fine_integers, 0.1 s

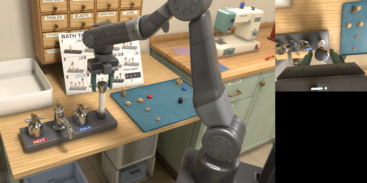R 543 -146 185, 0 0 -100, -66 -75 0, 60. Camera 158 769 760, 22 -83 -51, -95 -30 9
54316,-14617,18518,29380,-11118,-29,5998

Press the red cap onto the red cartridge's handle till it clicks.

54156,-14825,21248,29355,-11119,-37,5998
